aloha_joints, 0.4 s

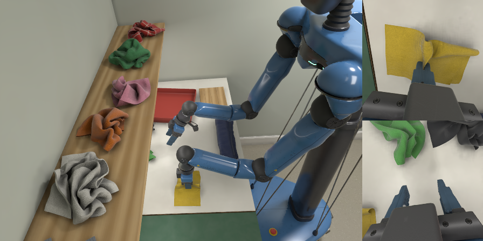R joints -11 19 93 -3 -80 6, 648 -115 844, 52 5 -85, 9 -100 -1, 60. L joints -8 21 88 0 -108 6, 554 150 800, 1 0 -100, -3 -100 0, 3. Torso joints 619. Base. Camera 497 844 1855, 6 -73 -68, -100 -1 -8
[-0.138, 0.365, 1.531, -0.001, -1.888, 0.104, 0.03, -0.194, 0.326, 1.626, -0.049, -1.399, 0.098, 0.63, 0.619, 0.000, 0.000, 0.000]

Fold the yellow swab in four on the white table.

[-0.143, 0.357, 1.666, -0.017, -1.957, 0.035, 0.04, -0.194, 0.325, 1.627, -0.049, -1.399, 0.098, 0.63, 0.619, 0.000, 0.000, 0.000]
